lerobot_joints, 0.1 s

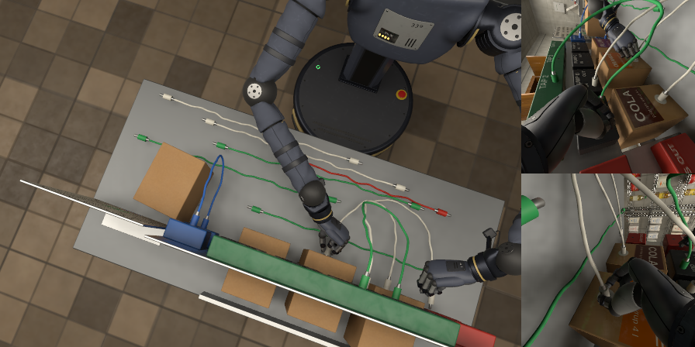R joints 63 16 -79 68 61 -26 -56, 691 38 54, 73 3 -69, -5 100 0, 4, tips 18 33 124, 17 59 125, 6 45 63, -10 43 56, -22 42 50. L joints 72 49 -59 74 101 -53 -91, 708 274 240, 70 1 -71, -1 100 0, 0, tips 15 -41 123, 17 -53 125, 6 -44 68, -10 -41 61, -21 -40 55. Torso joints 608. Base. Camera 733 -135 1345, -15 -7 -99, -34 94 -2
{"right_j1.pos": 62.9, "right_j2.pos": 16.1, "right_j3.pos": -79.1, "right_j4.pos": 67.8, "right_j5.pos": 61.0, "right_j6.pos": -26.3, "right_j7.pos": -55.9, "right_grip.pos": 4, "right_thumb_x.pos": 18.1, "right_thumb_y.pos": 33.3, "right_thumb_z.pos": 123.9, "right_index_x.pos": 16.7, "right_index_y.pos": 59.1, "right_index_z.pos": 125.0, "right_middle_x.pos": 6.4, "right_middle_y.pos": 44.9, "right_middle_z.pos": 62.8, "right_ring_x.pos": -10.0, "right_ring_y.pos": 42.9, "right_ring_z.pos": 55.9, "right_little_x.pos": -22.0, "right_little_y.pos": 41.8, "right_little_z.pos": 50.5, "left_j1.pos": 71.9, "left_j2.pos": 49.2, "left_j3.pos": -59.5, "left_j4.pos": 74.0, "left_j5.pos": 101.3, "left_j6.pos": -53.1, "left_j7.pos": -91.5, "left_grip.pos": 0, "left_thumb_x.pos": 14.8, "left_thumb_y.pos": -40.8, "left_thumb_z.pos": 123.3, "left_index_x.pos": 16.9, "left_index_y.pos": -52.7, "left_index_z.pos": 125.4, "left_middle_x.pos": 6.4, "left_middle_y.pos": -43.8, "left_middle_z.pos": 67.9, "left_ring_x.pos": -9.7, "left_ring_y.pos": -41.1, "left_ring_z.pos": 60.7, "left_little_x.pos": -21.4, "left_little_y.pos": -40.1, "left_little_z.pos": 54.6, "t1.pos": 608.3, "forward.pos": 0.0, "left.pos": 0.0, "turn_left.pos": 0.0}

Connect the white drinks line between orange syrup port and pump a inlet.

{"right_j1.pos": 64.1, "right_j2.pos": 15.2, "right_j3.pos": -80.2, "right_j4.pos": 63.5, "right_j5.pos": 70.7, "right_j6.pos": -24.4, "right_j7.pos": -65.7, "right_grip.pos": 0, "right_thumb_x.pos": 18.3, "right_thumb_y.pos": 65.4, "right_thumb_z.pos": 108.8, "right_index_x.pos": 21.5, "right_index_y.pos": 28.4, "right_index_z.pos": 109.0, "right_middle_x.pos": 6.4, "right_middle_y.pos": 45.0, "right_middle_z.pos": 62.8, "right_ring_x.pos": -10.1, "right_ring_y.pos": 43.1, "right_ring_z.pos": 55.9, "right_little_x.pos": -21.6, "right_little_y.pos": 41.9, "right_little_z.pos": 50.4, "left_j1.pos": 71.9, "left_j2.pos": 48.8, "left_j3.pos": -59.5, "left_j4.pos": 73.3, "left_j5.pos": 101.4, "left_j6.pos": -53.3, "left_j7.pos": -91.9, "left_grip.pos": 0, "left_thumb_x.pos": 15.7, "left_thumb_y.pos": -43.8, "left_thumb_z.pos": 122.3, "left_index_x.pos": 17.6, "left_index_y.pos": -49.8, "left_index_z.pos": 124.5, "left_middle_x.pos": 6.4, "left_middle_y.pos": -43.8, "left_middle_z.pos": 68.0, "left_ring_x.pos": -9.7, "left_ring_y.pos": -41.1, "left_ring_z.pos": 60.9, "left_little_x.pos": -21.1, "left_little_y.pos": -40.1, "left_little_z.pos": 54.5, "t1.pos": 608.1, "forward.pos": 0.1, "left.pos": 0.0, "turn_left.pos": 0.0}
